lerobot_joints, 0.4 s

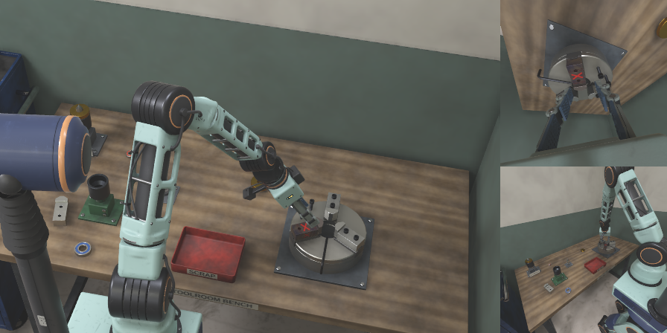R joints -4 32 -32 119 -16 9 52, 488 -282 153, 25 -44 -86, 84 55 -3, 52. Torso joints 397. Base. Camera -752 -324 1592, 68 11 -72, 18 -98 3
{"j1.pos": -4.2, "j2.pos": 32.5, "j3.pos": -31.7, "j4.pos": 118.8, "j5.pos": -16.2, "j6.pos": 9.4, "j7.pos": 51.8, "grip.pos": 38, "t1.pos": 396.5, "forward.pos": 0.0, "left.pos": 0.0, "turn_left.pos": 0.0}

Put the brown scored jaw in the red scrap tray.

{"j1.pos": -19.4, "j2.pos": 38.2, "j3.pos": -47.0, "j4.pos": 124.4, "j5.pos": -13.8, "j6.pos": -0.4, "j7.pos": 61.1, "grip.pos": 38, "t1.pos": 396.6, "forward.pos": -0.1, "left.pos": -0.1, "turn_left.pos": 0.0}
